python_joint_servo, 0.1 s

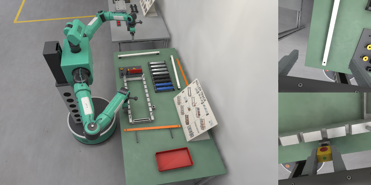R joints 82 83 -91 136 -98 84 -124, 374 -359 68, 0 0 -100, -3 -100 0, 27. L joints 95 61 -77 105 97 -106 45, 547 358 245, 0 0 -100, 0 -100 0, 110. Torso joints 606. Base. Camera 305 -1172 1350, 13 59 -80, 98 -18 3
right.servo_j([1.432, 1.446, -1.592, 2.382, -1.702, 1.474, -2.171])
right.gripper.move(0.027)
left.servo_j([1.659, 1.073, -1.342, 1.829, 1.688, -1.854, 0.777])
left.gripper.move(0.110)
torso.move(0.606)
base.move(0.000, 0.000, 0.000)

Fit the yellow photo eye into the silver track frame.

right.servo_j([1.432, 1.444, -1.592, 2.381, -1.701, 1.475, -2.171])
right.gripper.move(0.042)
